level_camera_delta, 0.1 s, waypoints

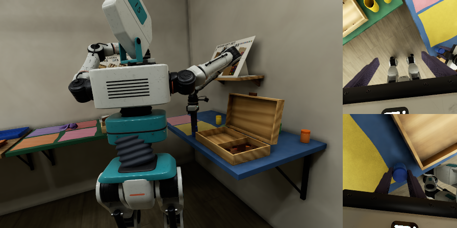R 126 382 1118, 0 100 0, -34 0 -94, 41. L -163 71 1216, 0 100 0, 100 0 1, 128. Base. Camera 1234, -2 23 97, 100 8 0

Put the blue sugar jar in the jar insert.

R500452500500500500460 L500500500 B500500500
